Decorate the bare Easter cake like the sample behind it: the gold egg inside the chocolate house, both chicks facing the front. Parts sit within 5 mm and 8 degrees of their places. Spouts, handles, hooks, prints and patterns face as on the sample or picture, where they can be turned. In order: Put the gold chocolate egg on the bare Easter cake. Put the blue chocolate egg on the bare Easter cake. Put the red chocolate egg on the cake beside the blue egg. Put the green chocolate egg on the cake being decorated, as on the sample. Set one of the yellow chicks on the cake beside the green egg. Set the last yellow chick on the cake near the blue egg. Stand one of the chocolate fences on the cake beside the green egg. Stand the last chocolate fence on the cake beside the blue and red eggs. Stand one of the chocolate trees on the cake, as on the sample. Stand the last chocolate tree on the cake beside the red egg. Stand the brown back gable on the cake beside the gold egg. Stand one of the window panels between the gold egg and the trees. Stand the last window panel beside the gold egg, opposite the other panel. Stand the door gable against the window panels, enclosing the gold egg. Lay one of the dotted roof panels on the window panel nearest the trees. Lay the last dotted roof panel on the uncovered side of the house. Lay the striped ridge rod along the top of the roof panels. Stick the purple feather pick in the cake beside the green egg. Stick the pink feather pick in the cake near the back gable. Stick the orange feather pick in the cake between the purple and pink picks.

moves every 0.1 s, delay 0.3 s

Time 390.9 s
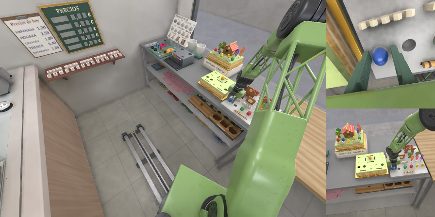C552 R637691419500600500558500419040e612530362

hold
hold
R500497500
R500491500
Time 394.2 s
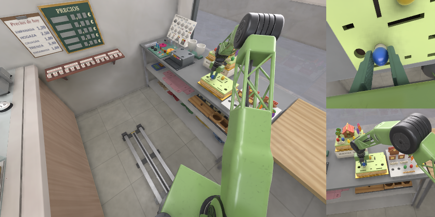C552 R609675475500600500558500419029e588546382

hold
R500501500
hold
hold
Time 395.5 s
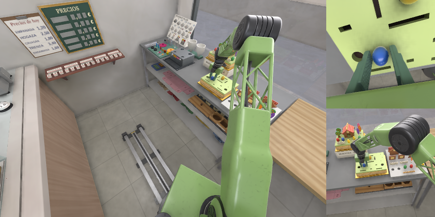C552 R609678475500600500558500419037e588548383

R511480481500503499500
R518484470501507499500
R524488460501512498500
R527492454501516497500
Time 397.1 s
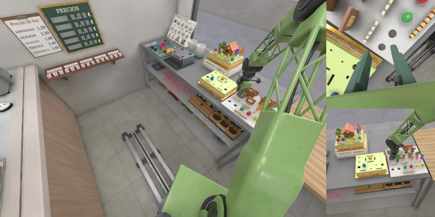C552 R644666414514599499490500401040e606513349

R522516460499511498500
R516516471499507498500
R510514483
R504511493
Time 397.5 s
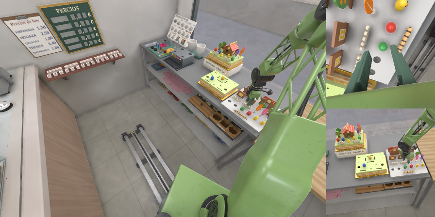C552 R656671394518598493465500406040e615511343

R501505497
hold
hold
hold
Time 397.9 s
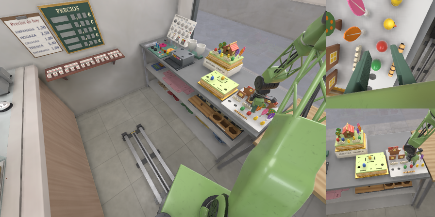C552 R661676385519598491459500409040e620513343

R500507500
R500514500
R500524501
R500529500
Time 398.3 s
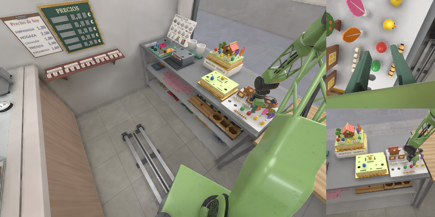C552 R661677385519598491459500409040e620514343

R500525500
R500516500
hold
R500502500
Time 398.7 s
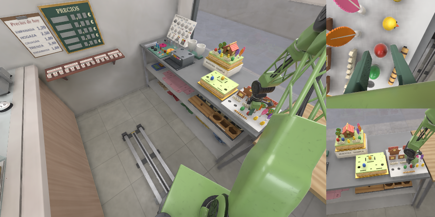C552 R661684385519598491459500409040e623520348

R500500500
R500500500500500500487
hold
hold
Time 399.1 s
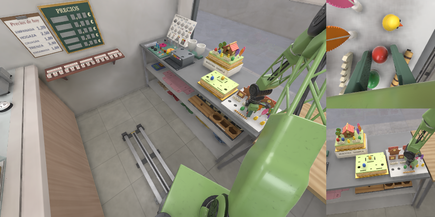C552 R661690385519598491459500409040e624523350

hold
R500497500
R500492500
R500484500
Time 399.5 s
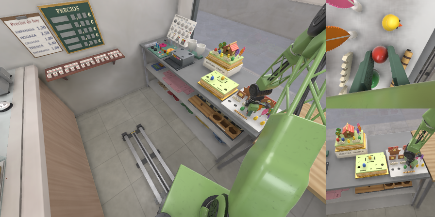C552 R661690385519598491459500409029e624523350

R500478500
R498475503
R495476509
R490477518
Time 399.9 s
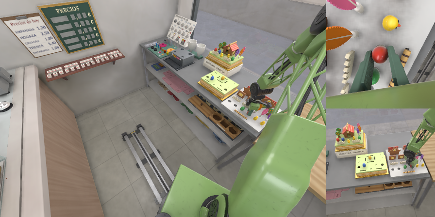C552 R661687385519598491459500409029e623520348

R483478528
R478478537
R475480542
R475484544
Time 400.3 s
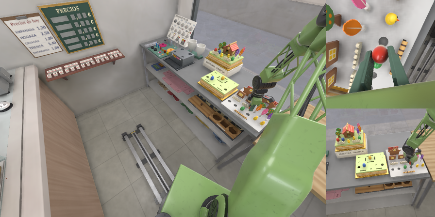C552 R659676389519598491459500409029e618514345

R474486545
R473487545
R473488546
R473489546
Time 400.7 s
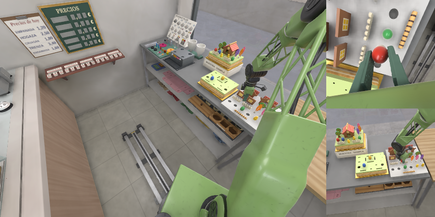C552 R649668406519598491459500409029e608513349

R473491546
R474492546
R474493546
R473494546
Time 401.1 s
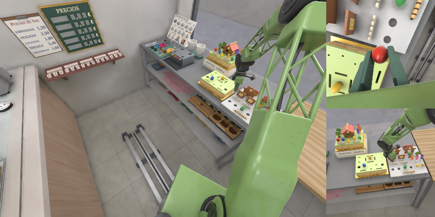C552 R637662426519598491459500409029e598517356

R473496547
R473498547
R473499546
R473501546
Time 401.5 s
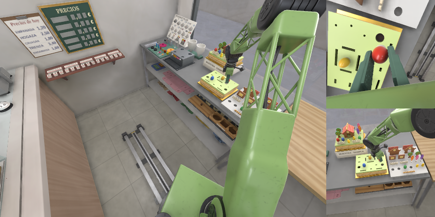C552 R625659446519598491459499409029e590524365

R473505546
R475510543
R478514537
R484517528
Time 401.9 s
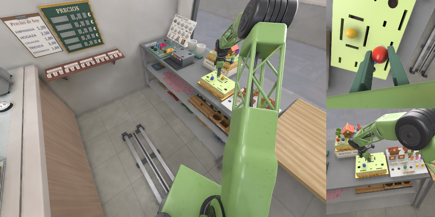C552 R615658463519598491459499409029e582535376

R490521517
R495522509
R498519503
R500512501
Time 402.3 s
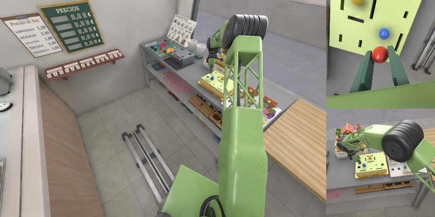C552 R604664482519598491459499409029e577550386

hold
hold
R500500499
hold
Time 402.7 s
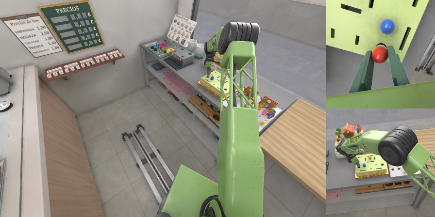C552 R602672484519598491459500409029e576555389

R500502500
R500506500
R500509500
R500508500
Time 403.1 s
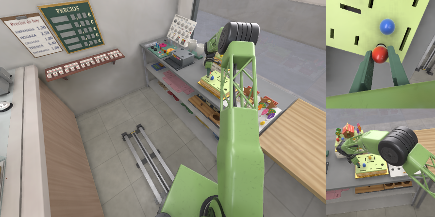C552 R603672484519598491459500409029e576555389

R500507500
R500506500
R500507500
R500507500
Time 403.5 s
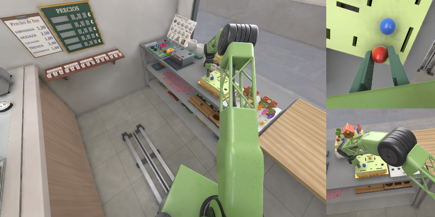C552 R603675484519598491459500409029e576557389

R500505500
R500502500
hold
hold
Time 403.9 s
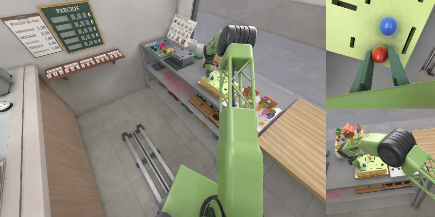C552 R603678484519598491459500409029e576559390

hold
R500500500500500500508
hold
hold
hold
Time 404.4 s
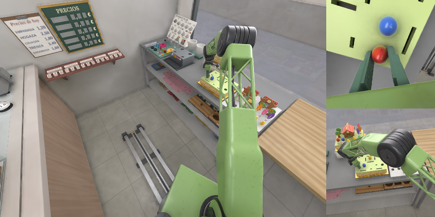C552 R603678484519598491459500409029e576559390

R500496500
R500490500
R500483499
R501477498
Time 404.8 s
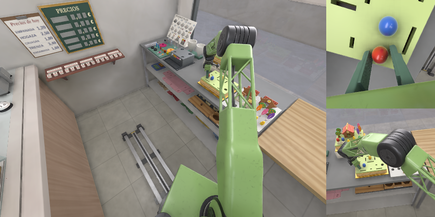C552 R603678484519598491459500409037e576559390

R505477491500500500503
R511480481501500501500
R518484470501500502500
R523488460501500502500
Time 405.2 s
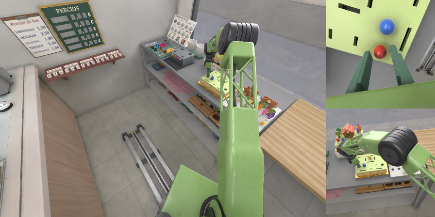C552 R603672484519598491459500409037e576555388

R526493454501501503500
R527495452501501504500
R528498452501500504500
R527499452501500503500
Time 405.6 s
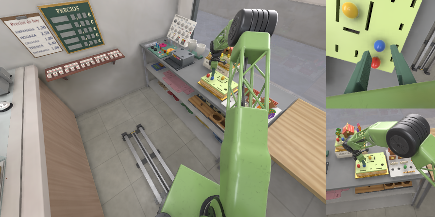C552 R610665472517598493459501409040e581541380

R527500452501500503500
R527502452501500504500
R527504452501500504500
R527505453501500503500
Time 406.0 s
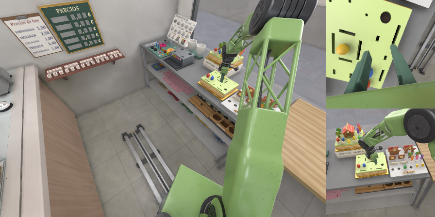C552 R622664451512599495459501409040e591527368

R527506453501500503500
R527507453501500503500
R527509452501500503500
R526512453501500504500
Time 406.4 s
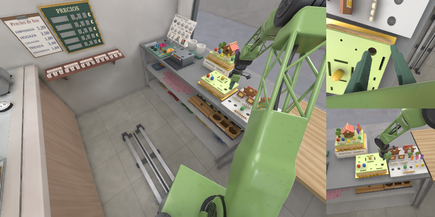C552 R633665430507600497459500409040e601518357

R525514456501500503500
R522516462500500502500
R516516472500500501500
R510515483
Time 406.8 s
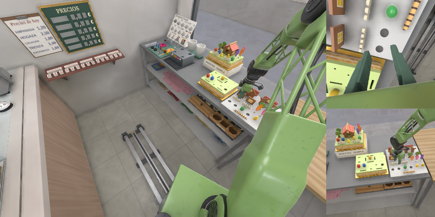C552 R645669409502600499459500409040e612514348

R504510492
hold
hold
hold
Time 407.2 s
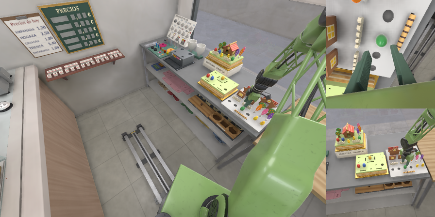C552 R652676397500600500459500409040e620515344

R500507500
R500515500
R500524501
R500529500
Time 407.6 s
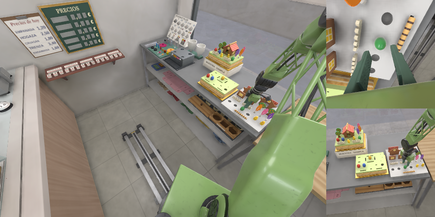C552 R653677396500600500459500409040e621515344

R500525500
R500516500
R500506500
hold
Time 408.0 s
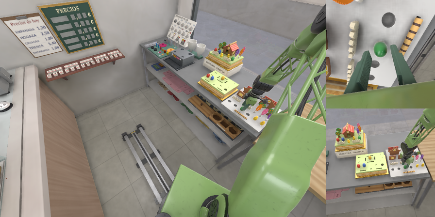C552 R653686396500600500459500409040e624521349

hold
R500500500500500500487
hold
hold
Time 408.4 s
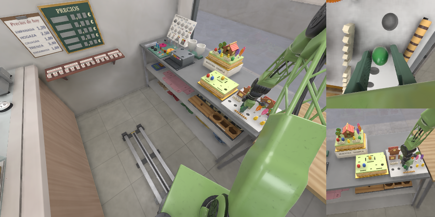C552 R653691396500600500459500409040e625524351

hold
R500499500
R500494500
R500489500
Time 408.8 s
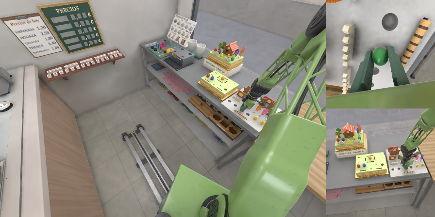C552 R653691396500600500459500409029e625524351

R500482501
R499477504
R494474512
R490476521
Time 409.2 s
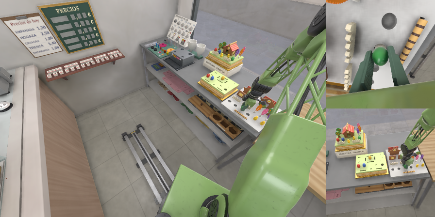C552 R653687396500600500459500409029e624523350

R485478531
R480480540
R478484545
R477488547
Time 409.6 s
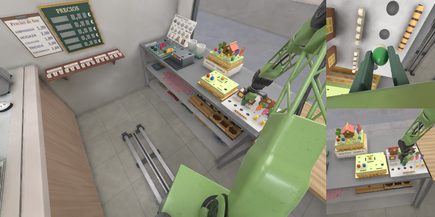C552 R650677403500600500459500409029e619517347

R477492548
R477495547
R480500542
R483503536
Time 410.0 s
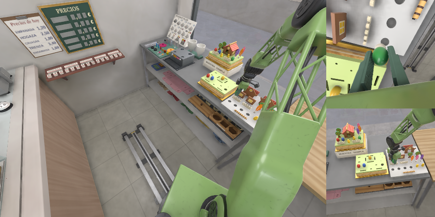C552 R640670422500600500459500409029e610518353

R489506525
R493508513
R498505505
hold
